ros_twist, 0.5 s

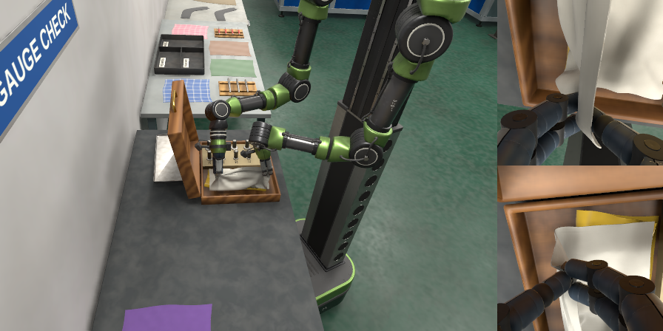R 468 -129 103, 0 2 -100, -36 -93 -2, 0, tips 0 -16 143, 12 -4 144, -12 -4 145. L 289 -56 93, -20 16 -97, -36 -93 -8, 0, tips 0 7 146, 12 -2 147, -12 -3 148. Base. Camera 888 771 1015, -39 -64 -66, -88 47 7

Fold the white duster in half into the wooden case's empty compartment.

right_twist: {linear: {x: -0.010, y: -0.041, z: -0.031}, angular: {x: 0.04, y: -0.02, z: 0.00}}
right_gripper: {position: 0.000}
right_thumb: {thumb_x: 0.000, thumb_y: 0.000, thumb_z: 0.000}
right_index: {index_x: 0.000, index_y: 0.000, index_z: 0.000}
right_middle: {middle_x: 0.000, middle_y: 0.000, middle_z: 0.000}
left_twist: {linear: {x: -0.007, y: -0.033, z: -0.027}, angular: {x: 0.15, y: -0.07, z: 0.00}}
left_gripper: {position: 0.000}
left_thumb: {thumb_x: 0.000, thumb_y: 0.000, thumb_z: 0.000}
left_index: {index_x: 0.000, index_y: 0.000, index_z: 0.000}
left_middle: {middle_x: 0.000, middle_y: 0.000, middle_z: 0.000}
cmd_vel: {linear: {x: 0.000, y: 0.000}, angular: {z: 0.000}}
